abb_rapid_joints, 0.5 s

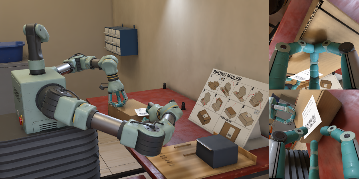R joints 67 53 -72 101 -60 51 -78, 504 -89 81, 8 93 -36, -3 -36 -93, 30, tips 0 -23 147, 20 12 147, -19 11 147. L joints 94 41 -86 118 -122 103 109, 460 141 73, 14 -13 -98, 45 89 -5, 0, tips 0 7 133, 6 -4 133, -6 -3 134. Torso joints 182. Base. Camera -215 -1323 604, 45 85 -26, 88 -47 -3
T_ROB_R: MoveAbsJ [66.6,52.5,-72.2,101.2,-60.5,51.1,-77.8], vmax, fine, tool0;
T_ROB_R: g_MoveTo 30.1;
T_ROB_R: Set_thumb [0.0,-23.4,146.8];
T_ROB_R: Set_index [20.1,12.0,146.7];
T_ROB_R: Set_middle [-19.4,11.3,146.6];
T_ROB_L: MoveAbsJ [94.4,41.4,-86.0,118.3,-122.4,102.9,108.6], vmax, fine, tool0;
T_ROB_L: g_MoveTo 0.0;
T_ROB_L: Set_thumb [0.0,7.4,132.6];
T_ROB_L: Set_index [6.0,-3.5,133.0];
T_ROB_L: Set_middle [-6.2,-3.1,133.7];
Set_torso [181.6];
Set_base [0.0,0.0,0.0];

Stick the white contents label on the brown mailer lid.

T_ROB_R: MoveAbsJ [66.5,50.9,-72.8,101.4,-61.4,49.4,-76.2], vmax, fine, tool0;
T_ROB_R: g_MoveTo 30.3;
T_ROB_R: Set_thumb [0.0,-23.6,146.9];
T_ROB_R: Set_index [20.5,12.0,146.6];
T_ROB_R: Set_middle [-19.6,11.6,146.7];
T_ROB_L: MoveAbsJ [94.1,41.5,-86.2,118.3,-122.6,102.6,108.7], vmax, fine, tool0;
T_ROB_L: Set_thumb [0.0,5.0,131.2];
T_ROB_L: Set_index [3.0,-0.5,131.0];
T_ROB_L: Set_middle [-2.2,-1.1,130.7];
Set_base [0.1,0.0,0.0];
